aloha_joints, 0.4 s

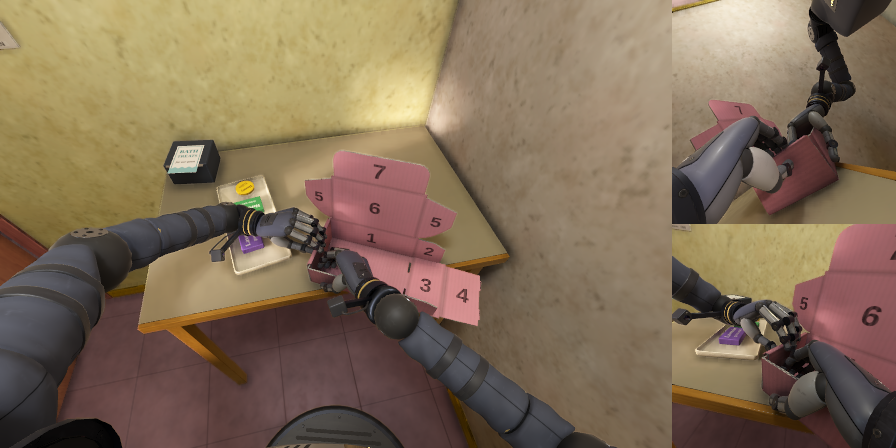R joints 8 21 -50 108 -6 -37 64, 449 50 830, 20 57 -80, 94 12 31, 30, tips 16 23 125, 21 68 125, 4 69 125, -13 69 121, -27 72 109. L joints 57 28 -98 45 3 85 52, 494 76 863, -18 -82 -55, 12 54 -83, 12, tips 16 -38 121, 21 -66 127, 5 -65 127, -13 -71 121, -27 -56 109. Torso joints 738. Base. Head 3 52. Camera 122 4 1442, 61 4 -79, 6 -100 0
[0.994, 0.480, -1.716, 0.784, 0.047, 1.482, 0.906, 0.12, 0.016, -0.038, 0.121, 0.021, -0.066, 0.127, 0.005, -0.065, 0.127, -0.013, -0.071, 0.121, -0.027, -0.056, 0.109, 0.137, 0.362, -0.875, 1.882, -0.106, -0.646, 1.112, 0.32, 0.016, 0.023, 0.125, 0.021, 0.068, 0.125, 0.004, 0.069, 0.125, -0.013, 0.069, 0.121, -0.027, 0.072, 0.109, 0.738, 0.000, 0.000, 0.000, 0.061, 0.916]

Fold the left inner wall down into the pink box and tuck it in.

[0.944, 0.399, -1.717, 0.658, 0.048, 1.517, 0.901, 0.00, 0.019, -0.060, 0.111, 0.020, -0.041, 0.118, 0.005, -0.050, 0.120, -0.013, -0.067, 0.120, -0.028, -0.056, 0.109, 0.148, 0.353, -0.867, 1.845, -0.114, -0.601, 1.114, 0.16, 0.014, 0.030, 0.123, 0.021, 0.074, 0.127, 0.004, 0.069, 0.125, -0.013, 0.069, 0.121, -0.027, 0.071, 0.109, 0.738, 0.000, 0.000, 0.001, 0.061, 0.916]
